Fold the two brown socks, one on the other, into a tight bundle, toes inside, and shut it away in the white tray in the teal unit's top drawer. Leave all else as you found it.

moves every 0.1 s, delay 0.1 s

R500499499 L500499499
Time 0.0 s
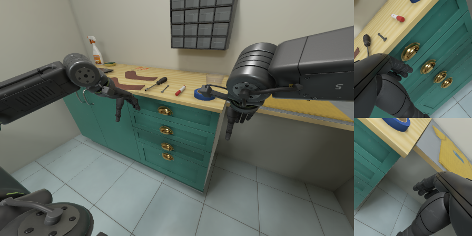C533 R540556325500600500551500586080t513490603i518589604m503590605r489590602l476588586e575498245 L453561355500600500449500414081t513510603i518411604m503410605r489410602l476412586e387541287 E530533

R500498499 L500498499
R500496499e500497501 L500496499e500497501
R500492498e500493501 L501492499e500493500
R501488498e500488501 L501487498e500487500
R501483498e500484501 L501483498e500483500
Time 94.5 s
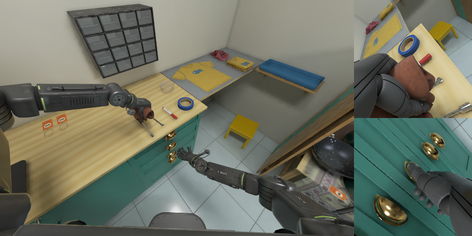C549 R504673348439480577488598516000t554580567i520568588m504571593r489565589l473558577e577614270 L461617359500600500429500429014t514482605i518455606m503456605r489460602l476459592e396544294 E502549

R480506533499500500500
R482503528
R484499523
R485496520
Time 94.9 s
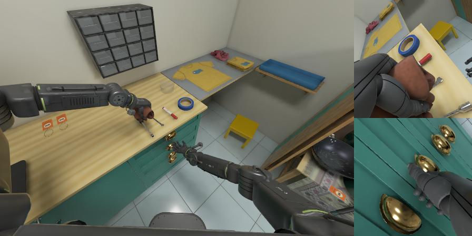C549 R497675359439480576487598516000t554580567i520568588m504571593r489565589l473558577e562612278 L461617359500600500429500429014t514482605i518455606m503456605r489460602l476459592e396544294 E502549

R489493514
R492489509
R496487504
R499485501
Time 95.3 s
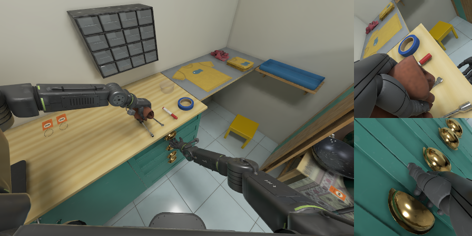C549 R493673365439480577487598515000t554580567i520568588m504571593r489565589l473558577e555609283 L461617359500600500429500429014t514482605i518455606m503456605r489460602l476459592e396544294 E502549

R501484499
R502483498l500496499
R504485494l501492499e516503494
R508488489l501489499
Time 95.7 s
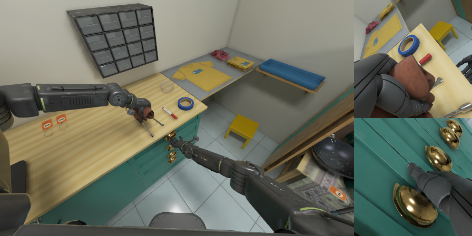C549 R493671365438481576489598515000t554580567i520569588m504571593r489567589l472566577e558611280 L461617359500600500429500429014t514482605i518455606m503456605r489460602l476459592e396544293 E502549

R513490483i500497499l501486499
R518492477i499494498r500495498l501483496
R526494468i499491498r500493498l501480495
R533494459i499490497r500491497l501478494
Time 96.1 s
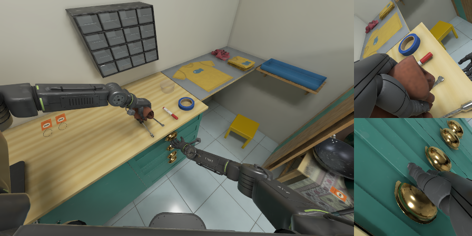C550 R496669360439479577489598517000t554580567i520575590m504571593r489572591l473571579e566612275 L462617357501600499429500429014t514482605i518455606m503456605r489460602l476459592e397543291 E502549

R536493455i500489497r501491497l501478493
R536492456i500490496r501492496l501478493
R535492458r501492496l501477493
R535491458i499492496l501477494
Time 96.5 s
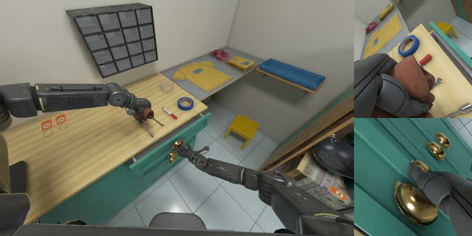C549 R506670347438480576490598518000t554580567i520569589m504571593r489567590l472568577e580611270 L461616358500600500429500429014t514482605i518455606m503456605r489460602l476459592e395543292 E502549

R535491456l502476493
R536490455i500493497l503476492
R496497502500500500500
hold
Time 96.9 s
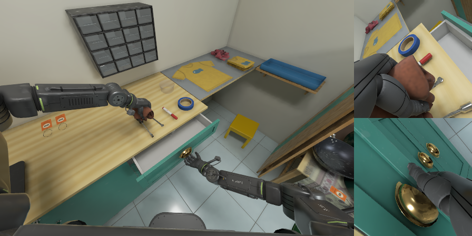C549 R518670332438480575490598518000t554580567i519567588m504571593r489566589l471567577e593609259 L461617358500600500429500429014t514482605i518455606m503456605r489460602l476459592e396543291 E502549

Ri500498499r500499499l503478492
R488494513i500504502r499504502l503482493
Ri500506503l504483494
Rr500504502
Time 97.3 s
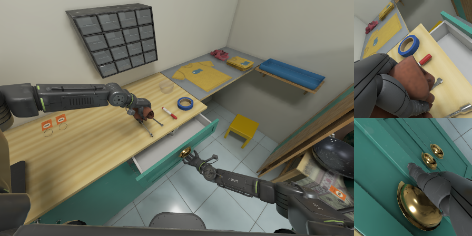C549 R514671337437479574493597522000t554580567i519562586m504569592r489562587l466558574e588611262 L461617358500600500429500429014t514482605i518455606m503456605r489460602l476460592e396543292 E502549

Rl507487496
Rm501503502l507486495
Rl507486495
Rl506485496
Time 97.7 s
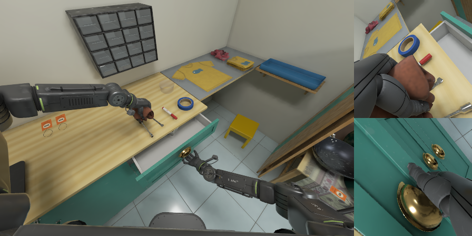C549 R514671337437478574493597523000t554580567i519567588m504570593r489566589l466558574e588612262 L461617358500600500429500429014t514482605i518455606m503456605r489460602l476460592e395543292 E502549

hold
R499492499494500505500m500502501
R501492497493501505500m500502501l506485497
R502491495492501506500l506485497
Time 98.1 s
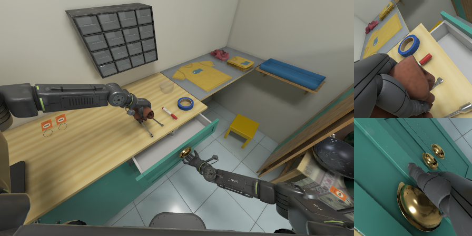C549 R515671337437478574493597522000t554580567i519567588m504571594r489566589l466558575e588611262 L461617358500600500429500429014t514482605i518455606m503456605r489460602l476460592e395543292 E502549

R503489493m499500500l506485496
R503488492m500499499
R503487491493500505500
R499498498500500500500l506481494
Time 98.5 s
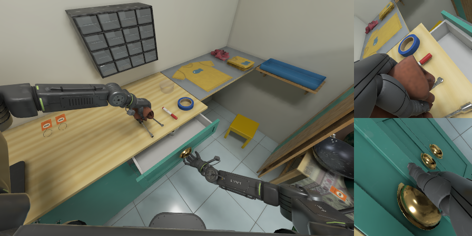C549 R517670335438478575492597521000t554580567i519567588m504571594r489566589l465563578e590611260 L461617358500600500429500429014t514482605i518455606m503456605r489460602l476460592e395543291 E502549

Rl505480493
Rl506480493
Rl506484492
Rl506485492
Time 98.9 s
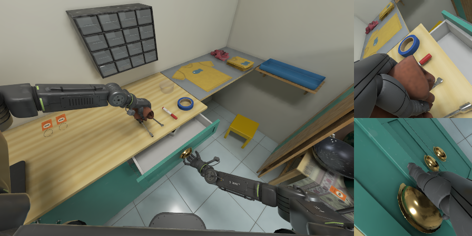C549 R516671336437477574495596526000t554580567i519567588m504571593r489566589l463556576e589612260 L461617358500600500429500429014t514482605i518455606m503456605r489460602l476460592e395543292 E502549

Rl505486493
Rl505486494
R499495497l504486494
R499497497494499504500
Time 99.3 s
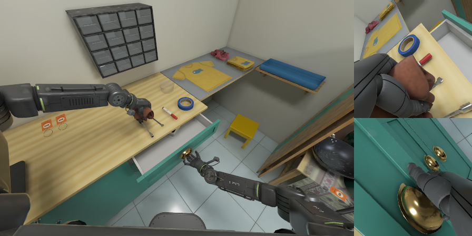C549 R516671336438477575495597525000t554580567i519567588m504571593r489566589l463555574e589612260 L461617358500600500429500429014t514482605i518455606m503456605r489460602l476460592e396543292 E502549

R499499497493499505500m499500501
R499503496491500505500l504487495
R499505495491500505500l503487495
R500505494491500505500l502488495
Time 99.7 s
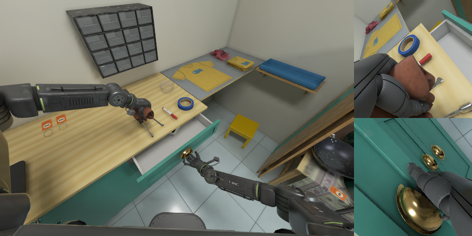C549 R516673336439477576492597523000t554580567i519567588m504569593r489566589l464553574e588612260 L461617358500600500429500429014t514482605i518455606m503456605r489460602l476460592e396543293 E502549

R502504493m500502501l501489495
R503503492494499503500
R504502492m500503501l499491496
hold
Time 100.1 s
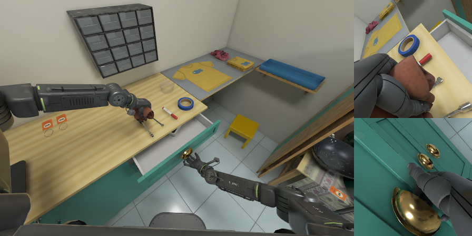C549 R517674336440479577489598518000t554580567i519567588m504569593r489566589l467551575e588613261 L461617359500600500429500429014t514482605i518455606m503456605r489460602l476460592e396544293 E502549

hold
Rm500504502l498493497
hold
Rl498494497
Rl500498499
Rl499505501
Rl496509502
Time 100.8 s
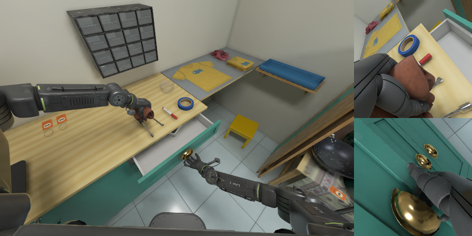C549 R517674335440479577488598517000t554580567i519567588m504570593r489566589l467551575e589612261 L461617359500600500429500429014t514482605i518455606m503456605r489460602l476460592e396544293 E502549

Rl500502503
Rl503497503
Rl504497503
Rl504497503
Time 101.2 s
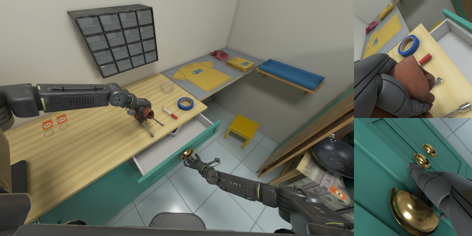C549 R517674335439480577488598516000t554580567i519567588m504573595r489566589l467555579e589612261 L461617359500600500429500429014t514482605i518455606m503456605r489460602l476460592e396544294 E502549

Rl504497502
Rl504496502
Rl504496502
Rl504496502
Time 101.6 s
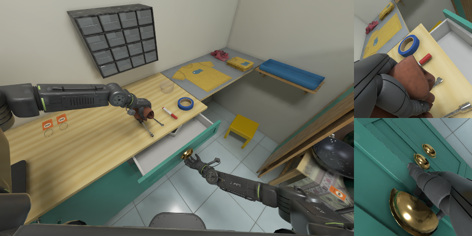C549 R517675335439480577488598515000t554580567i519567588m504573595r489566589l471553582e589612261 L461617359500600500429500429014t514482605i518455606m503456605r489460602l476460592e396544294 E502549

Rl504496502
Rl503499502
Rl501504502
Rl498511502
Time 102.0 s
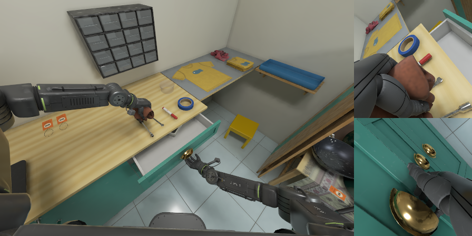C549 R517675335439480577488598515000t554580567i519567588m504573595r489566589l476550586e589612261 L461617359500600500429500429014t514482605i518455606m503456605r489460602l476460592e396544294 E502549

R501501498l496511502
R501504498l497505502
R501506497l499501502
R501507498
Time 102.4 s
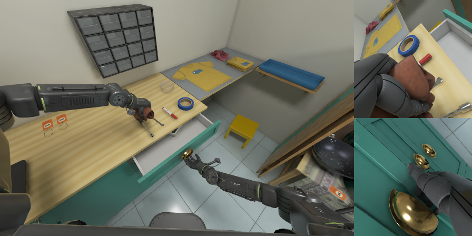C549 R518675335439480577488598515000t554580567i519567588m504573595r489566589l473561589e589612261 L461617359500600500429500429014t514482605i518455606m503456605r489460602l476460592e396544294 E502549

R501506498l500501501
R501505498l500502501
Rl500503501
Rl500503501
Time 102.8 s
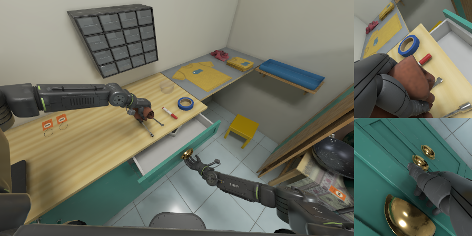C549 R518678334439480577488598515000t554580567i519567588m504573595r489566589l473562590e588613261 L461617359500600500429500429014t514482605i518455606m503456605r489460602l476460592e396544294 E502549

R500500499l499503501
Rl499503501
Rl499503500
R501498500l500503500
R502494501l500502500
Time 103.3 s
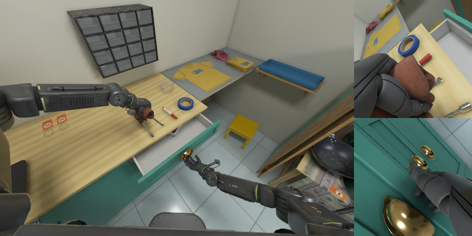C549 R518678334439480577488598515000t554580567i519567588m504573595r489566589l472567592e588613261 L461617359500600500429500429014t514482605i518455606m503456605r489460602l476460592e396544294 E502549

R503490502
R503486503
R503484503
R502483502
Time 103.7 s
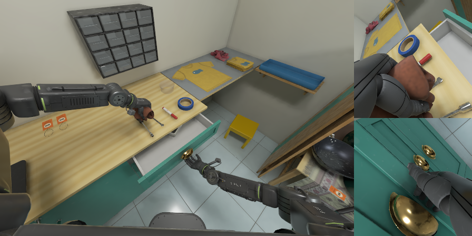C549 R519675335439481577488598515000t554580567i519567588m504573595r489566589l472569592e589612261 L461617359500600500429500429014t514482605i518455606m503456605r489460602l476460592e396544294 E502549

R501484500
R500485499
R501488497
R504491494
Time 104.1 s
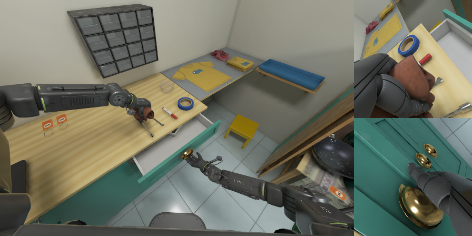C549 R519670335439481577488598515000t554580567i519567588m504573595r489566589l472570592e593610261 L461617359500600500429500429014t514482605i518455606m503456605r489460602l476460592e396544294 E502549

R508494490l500496501
R511496485l500490502
R514497482r500499500l500488502
R514497482
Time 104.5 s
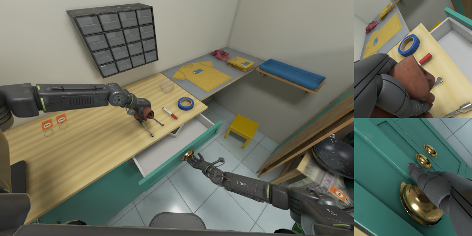C549 R522669332439480577488598516000t554580567i519568589m504573595r489566589l472575591e596609258 L461617359500600500429500429014t514482605i518455606m503456605r489460602l476460592e396544293 E502549

R511497486
R506497491
hold
hold
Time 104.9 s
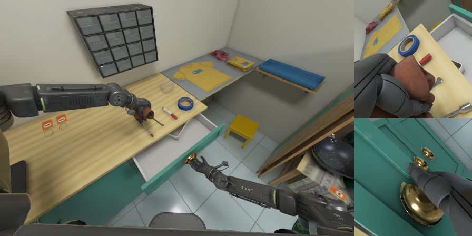C549 R524669328439480577489598517000t554580567i519568588m504573595r489566589l472574591e598608255 L461617359500600500429500429014t514482605i518455606m503456605r489460602l476460592e396544293 E502549

hold
hold
R504497495
R508498490
R515498481
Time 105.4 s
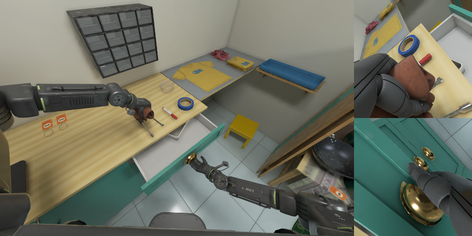C549 R525669328439480577489598517000t554580567i519568588m504573595r489566589l472574591e599608255 L461617359500600500429500429014t514482605i518455606m503456605r489460602l476460592e396544293 E502549

R522498472
R529498463
R533498458
R536499455
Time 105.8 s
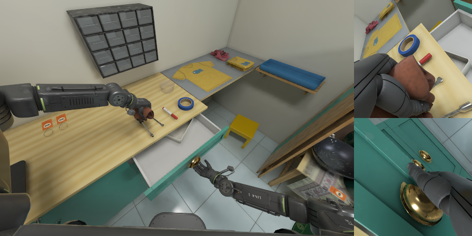C549 R531669321439479577489598517000t554580567i519568589m504573595r489566589l472574591e604605250 L461617358500600500429500429014t514482605i518455606m503456605r489460602l476460592e396544293 E502549

R536498454
R536498454
R536498454
R536498454
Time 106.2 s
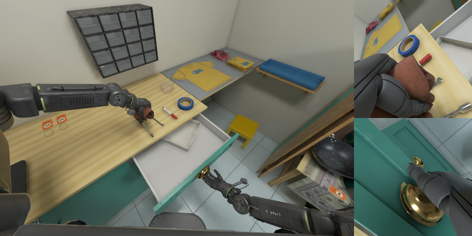C549 R542669306439480577489598517000t554580567i519568589m504573595r489566589l472574591e611599243 L461617359500600500429500429014t514482605i518455606m503456605r489460602l476460592e396544294 E502549

R535498455l501488502
R532498459
R527498465
R520498474
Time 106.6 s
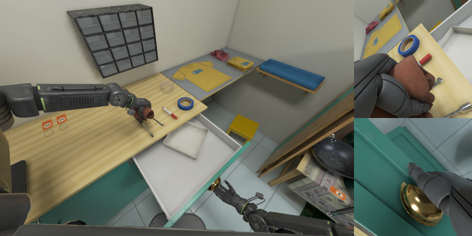C549 R553669292439480577488598517000t554580567i519567589m504573595r489566589l472574591e617592237 L461617359500600500429500429014t514482605i518455606m503456605r489460602l476460592e396544294 E502549

R513498482
R507498490
hold
R501498497
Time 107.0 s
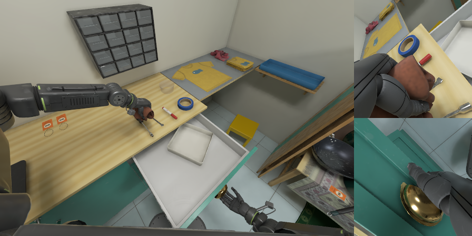C549 R559669286439480577488598517000t554580567i519567588m504573595r489566589l472573591e618589235 L461617359500600500429500429014t514482605i518455606m503456605r489460602l476460592e396544294 E502549

hold
hold
L507501496
L517503494
L533508491
